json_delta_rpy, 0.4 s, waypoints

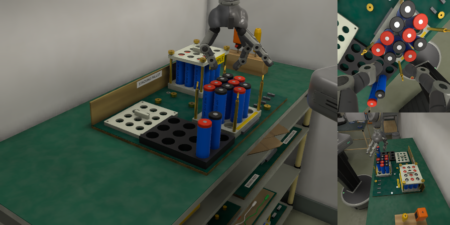R 486 137 226, -1 -3 -100, -50 -86 3, 44, tips 0 -35 176, 30 124 158, 0 32 178, -30 123 158. Base. Camera -393 843 623, 77 -45 -45, -50 -87 2

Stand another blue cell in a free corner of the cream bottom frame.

{"arm": {"position": {"x": -98.1, "y": 94.7, "z": -13.0}, "rotation": {"roll": -0.2, "pitch": 0.3, "yaw": -8.0}, "thumb": {"thumb_x": 0.0, "thumb_y": -0.4, "thumb_z": 0.0}, "index": {"index_x": 0.0, "index_y": 0.0, "index_z": -0.1}, "middle": {"middle_x": 0.0, "middle_y": -0.4, "middle_z": -0.1}, "ring": {"ring_x": 0.0, "ring_y": 1.3, "ring_z": -0.9}}, "base": {"forward": -0.2, "left": 0.0, "turn_left": 0.0}}
